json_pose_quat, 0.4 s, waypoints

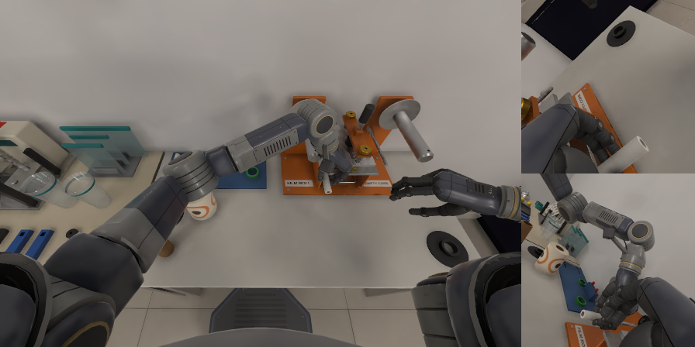R 314 -339 262, 24 41 -88, 44 76 47, 49, tips 15 15 125, 24 79 126, 6 79 125, -10 40 66, -21 39 59. L 443 -206 170, 4 14 -99, 5 99 14, 15, tips 15 -31 124, 23 -61 125, 6 -60 125, -10 -43 56, -22 -42 51. Base. Head 0 54. Camera 106 -2 671, 58 0 -81, 0 -100 0
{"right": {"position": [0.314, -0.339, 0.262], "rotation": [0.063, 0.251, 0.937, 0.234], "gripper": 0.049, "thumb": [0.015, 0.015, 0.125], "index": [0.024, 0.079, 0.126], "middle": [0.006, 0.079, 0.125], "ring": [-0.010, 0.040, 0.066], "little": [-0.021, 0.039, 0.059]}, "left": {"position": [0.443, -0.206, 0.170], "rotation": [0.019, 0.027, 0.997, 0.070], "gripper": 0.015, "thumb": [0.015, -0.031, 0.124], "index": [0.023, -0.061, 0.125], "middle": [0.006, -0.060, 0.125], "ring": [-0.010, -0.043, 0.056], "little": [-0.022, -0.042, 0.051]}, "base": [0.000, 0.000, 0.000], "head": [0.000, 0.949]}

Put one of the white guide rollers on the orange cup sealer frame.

{"right": {"position": [0.313, -0.339, 0.262], "thumb": [0.015, 0.014, 0.125], "index": [0.024, 0.078, 0.126], "middle": [0.006, 0.079, 0.126]}, "left": {"position": [0.452, -0.207, 0.170], "rotation": [0.023, 0.027, 0.997, 0.066], "gripper": 0.000, "thumb": [0.016, -0.044, 0.121], "index": [0.023, -0.056, 0.124], "middle": [0.005, -0.052, 0.123], "little": [-0.021, -0.042, 0.051]}}
